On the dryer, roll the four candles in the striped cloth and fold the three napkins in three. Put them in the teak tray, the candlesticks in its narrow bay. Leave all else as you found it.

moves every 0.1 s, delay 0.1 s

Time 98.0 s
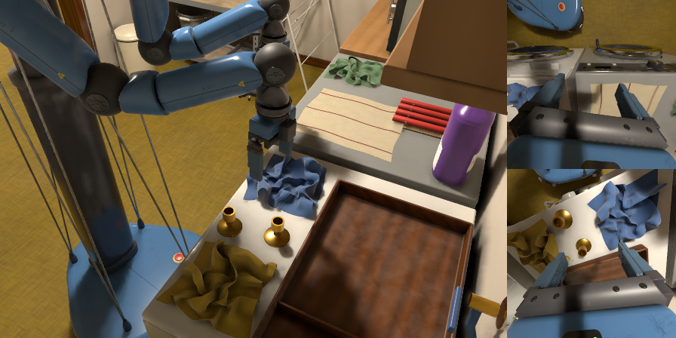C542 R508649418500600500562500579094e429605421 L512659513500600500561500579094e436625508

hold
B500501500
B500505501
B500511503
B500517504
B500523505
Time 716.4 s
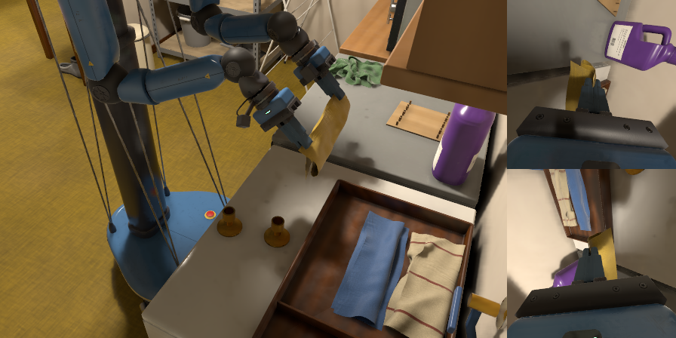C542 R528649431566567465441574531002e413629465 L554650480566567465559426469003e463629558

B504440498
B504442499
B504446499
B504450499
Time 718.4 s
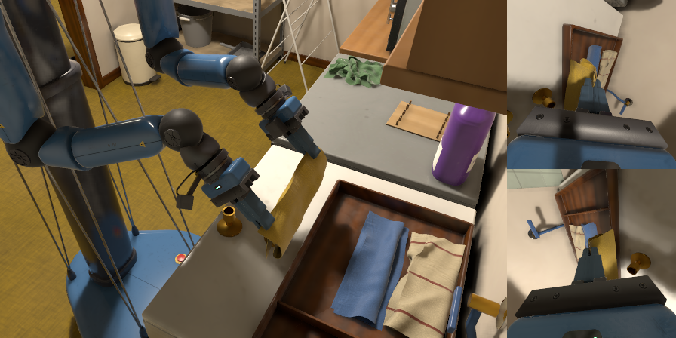C542 R506649376565567465441574532002e392629412 L532649426566567465559426468003e442629503

R526500488 L525501490
R526501488 L525500489501499501500
R525501488500499501500 L524500488
R524500488 L524500488
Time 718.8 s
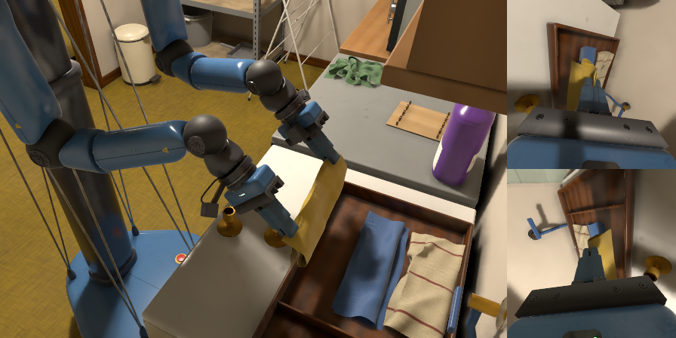C542 R518650371565567465441574532002e403628410 L544650421565567465560426468003e450627496

R525500488 L524500488
R525501488 L524501489
R525502488 L524502489
R524502488501499500500 L524502488
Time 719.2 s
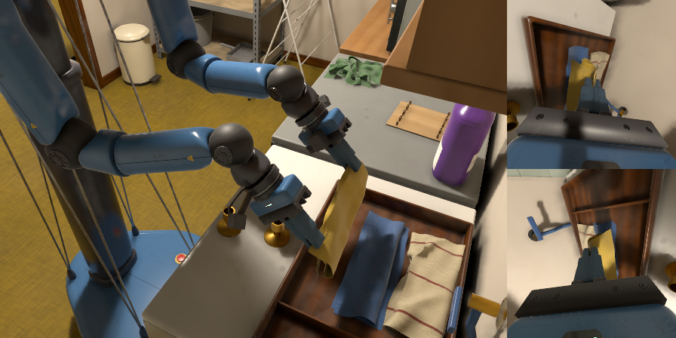C542 R529650366565568465440573531002e414625406 L555651416565568466560426468003e458625489

R524502488 L524502488
R523503488 L523503488
R523506489 L522505489
R523509489499500499500 L522508489
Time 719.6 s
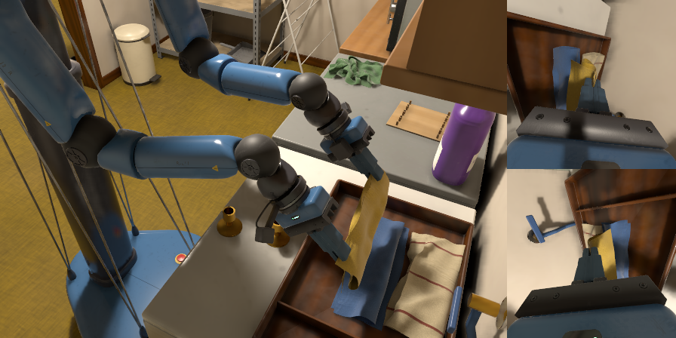C542 R539652360565568467440573532002e425620402 L565652410565568466560426468003e467620483

R522511489 L523511489
R521513489 L522513489500499499500
R520513489 L519513490
R516511491500500499500 L516512491
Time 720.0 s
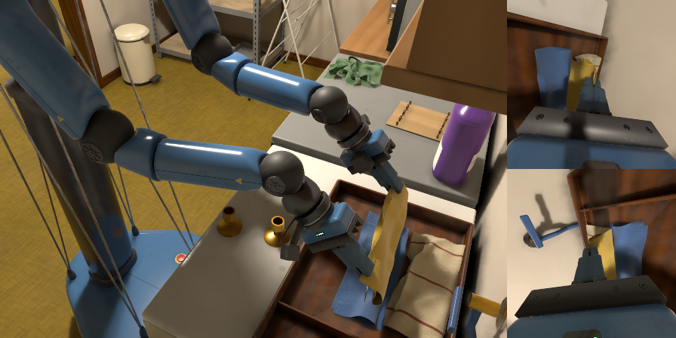C542 R550657355566567466440574531002e434614399 L575657405566567466560426469003e476614476

R511508494 L512508493
R507505497 L507505496
R503501499 L503502499
R500500500
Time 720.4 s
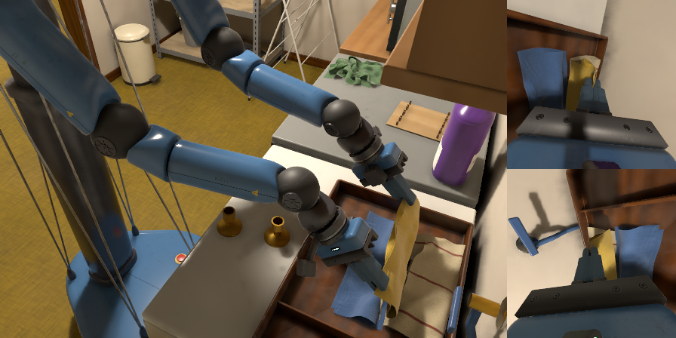C542 R555661352566567466441574531002e441609396 L581661402566567466560426469003e481609472

hold
hold
hold
hold
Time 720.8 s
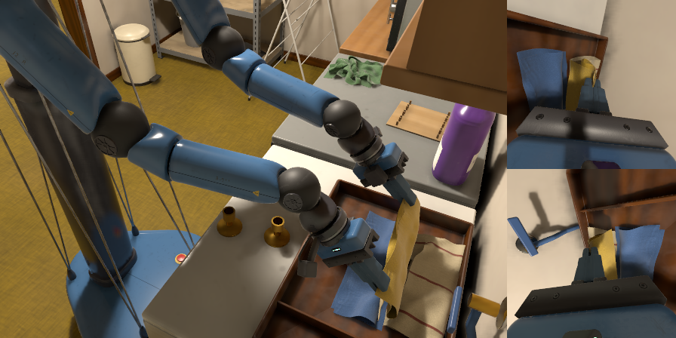C542 R555661352566567466441574531002e441609396 L581661402566567466560426469003e482609472

hold
R500499501
L500499501
hold
hold
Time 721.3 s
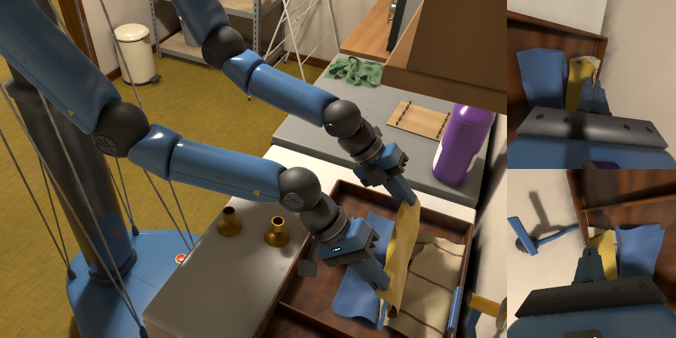C542 R555661352566567466441574531002e441609396 L581661402566567466560426469003e482609472

L500500500
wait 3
R499502501 L500502501
R499505503500500501500 L499504502
R498507504501500502500 L498507503500500501500
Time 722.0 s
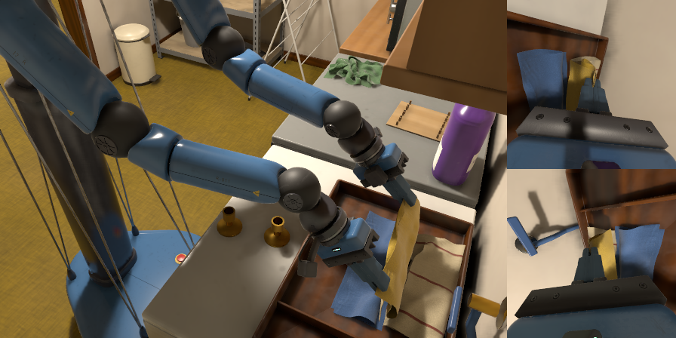C542 R555662353566567466441574531002e441609396 L581662402566567466560426469003e482609472

R496508504 L497509504501500502500
R494508505501500502500 L496509504501500503500
R493508506501500502500 L495508504501500503500
R491507505501500503500 L493506505502500502500
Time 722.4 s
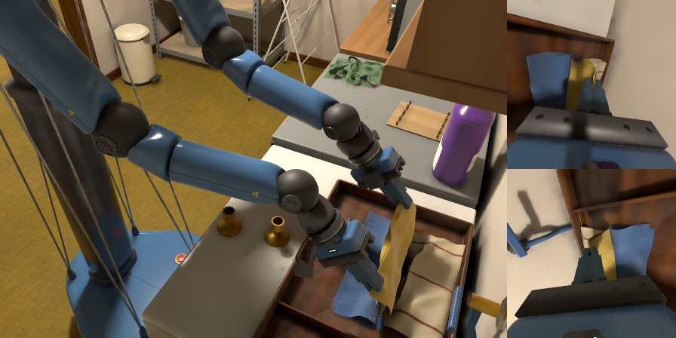C542 R554665355564569467439572532002e441610397 L580666404564570467562428468003e482609473

R490506505501500503500 L490505505502500502500
R490504505502500503500 L489505505501500503500
R489506505502500503500 L489505505501500503500
R490506505501500503500 L490506506502500503500
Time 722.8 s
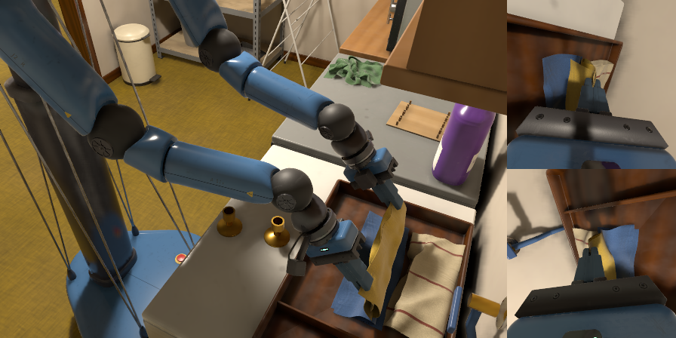C542 R549668357561573469435569534002e438611398 L576668406561573469565431467003e480611474

R491507505501500503500 L491506505502501503500
R491506505502500503500 L491507504501500503500
R490507505502500503500 L491508505501500503500
R491507504501500503500 L491507505502500503500
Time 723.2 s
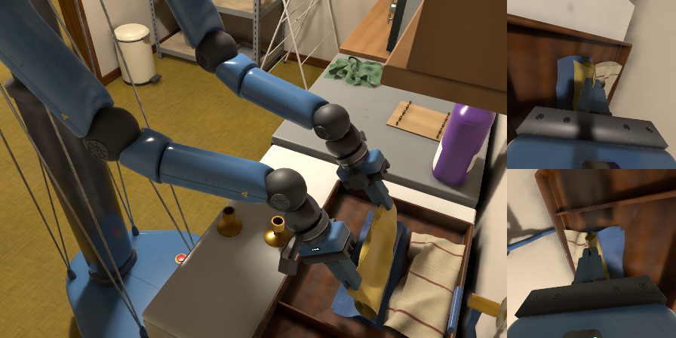C542 R545671359558576470432565535002e436613399 L572671408558576470567435465003e477613476

R491507504501500503500 L491507505502500503500
R491508505502500503500 L491507504502500503500
R491508505502500503500 L491508504502500504500
R492508504502500504500 L491508504502500504500
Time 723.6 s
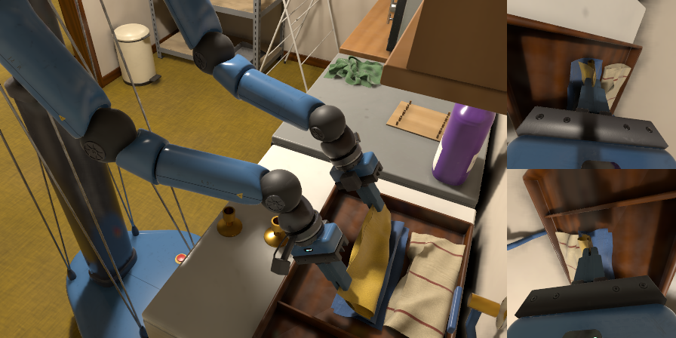C542 R541675361554579472430561537002e434615400 L568675410554579472570439463003e476614477

R492508504502500504500 L492509505502500503500
R492509504502500504500 L492509504502500503500
R492509504502500503500 L492509504501500504500
R493509504502500503500 L493509503501500504500
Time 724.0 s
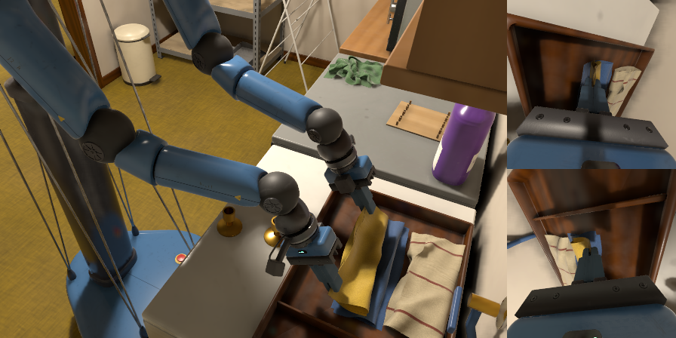C542 R538679363550583474426556538002e433615400 L565679412550583475573444461003e475615477

R494510503502500503500 L494509503502500503500
R496509502501500503500 L495509502502500503500
R496508502501500503500 L496508502501500503500
R497506502501500502500 L498506502501500502500
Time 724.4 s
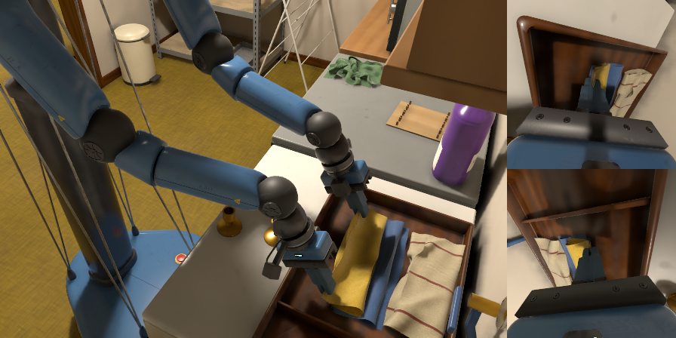C542 R536682364546585476424552539002e433615400 L562682413546586476576448460003e475615477

R498504501501500501500 L499504501
L499502500
hold
L499500501
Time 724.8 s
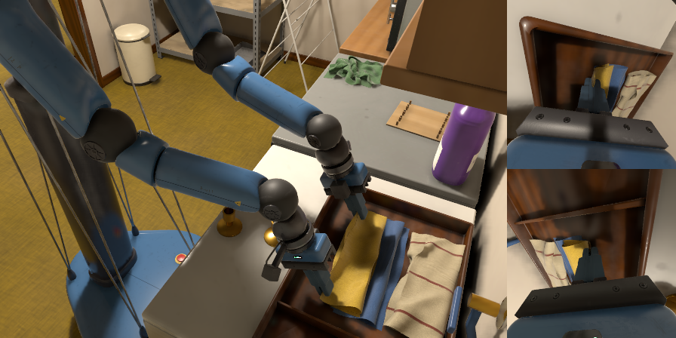C542 R535684364545587477423550540002e434615400 L562684413545587477577450460003e476614477

hold
R500500500500500500528 L500499500500500500527
R499499500 L500499500
R499498501 L499498501
R499498501 L498498501
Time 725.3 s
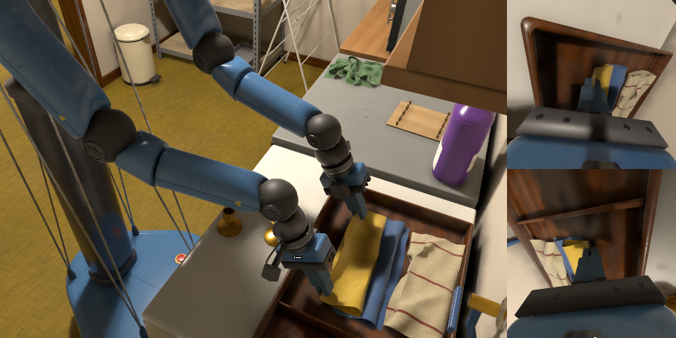C542 R535684364545586477423550540002e434615400 L562684413545586477577450460003e476614477

R499498501
L500498500
L500499500
hold
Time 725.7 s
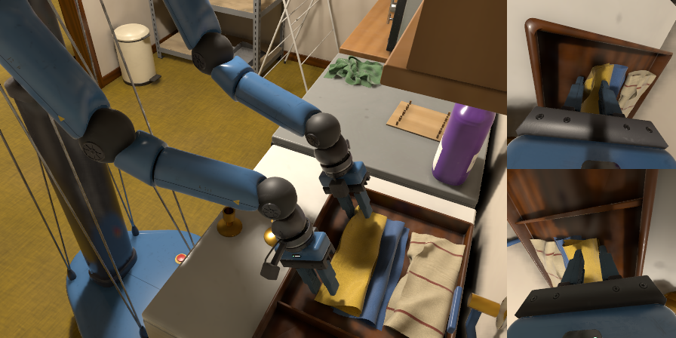C542 R534684365545587477423550540030e433615400 L561684414545587477577450460030e475615477

hold
hold
R499498500 L498498501
R498496500500500501500 L497496502500500501500
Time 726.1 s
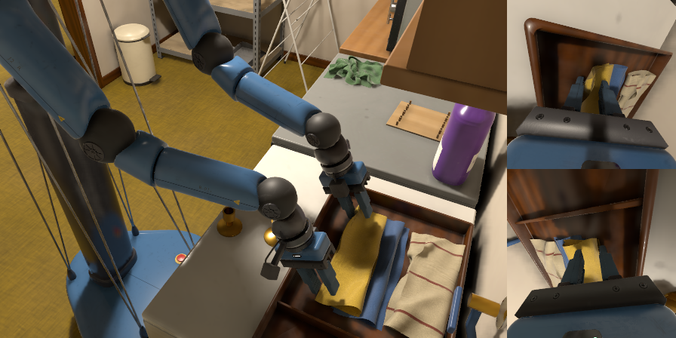C542 R535684365545587477423550540030e433615400 L561684414545587477577450460030e475615477

R498494501 L496494502
R497492502501500501500 L495492502501500501500
R496491502 L494491503
R496491502 L495491503
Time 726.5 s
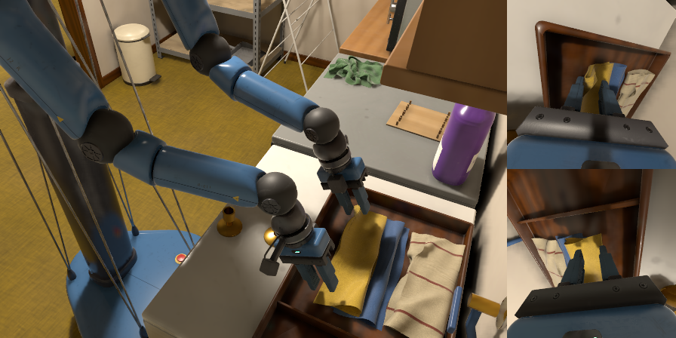C542 R534681365543587478423549540030e432616400 L559681415543587478577451460030e474616478

R495491502 L495491502
R495490502 L496490502
R496490502 L496490502
R496490503 L496490502
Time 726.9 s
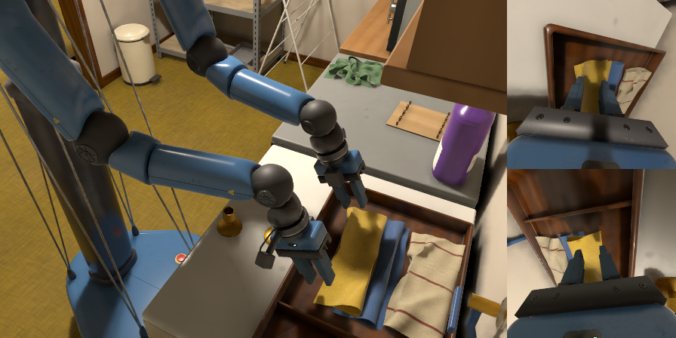C542 R532677366544587478423549540030e430617401 L557677416543587478577451460030e471618480

R496490503 L496489502
R496490502499500500500 L496490502
R496490502 L496490502
R496490502 L497490502499500499500
